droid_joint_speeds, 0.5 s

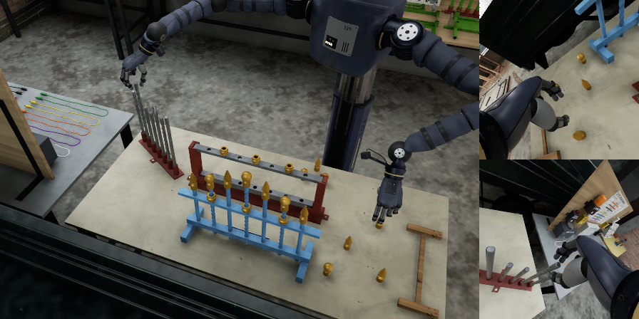R joints 79 64 -82 66 -114 49 -149, 655 -554 338, 8 -3 -100, 93 -37 8, 26, tips 15 26 125, 24 67 125, 6 68 125, -10 40 66, -22 39 59. L joints 54 81 -98 115 16 -50 98, 419 420 143, 0 -1 -100, -91 -42 0, 40, tips 15 -19 124, 24 -74 125, 6 -74 126, -10 -40 66, -21 -39 59. Torso joints 850. Base. Camera 1343 652 1252, -51 -48 -71, -68 73 -1

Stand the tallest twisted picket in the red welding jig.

[-0.04, -0.01, -0.01, -0.02, -0.01, -0.05, 0.02, 0.74, 0.000, 0.005, 0.001, 0.000, -0.003, 0.000, 0.000, -0.003, 0.000, 0.000, 0.000, 0.000, 0.000, 0.000, 0.000, 0.00, 0.00, 0.00, 0.00, 0.00, 0.00, 0.00, 0.58, 0.000, 0.000, 0.000, 0.000, 0.000, 0.000, 0.000, 0.000, 0.000, 0.000, 0.000, 0.000, 0.000, 0.000, 0.000, 0.000, 0.000, 0.000, 0.000]
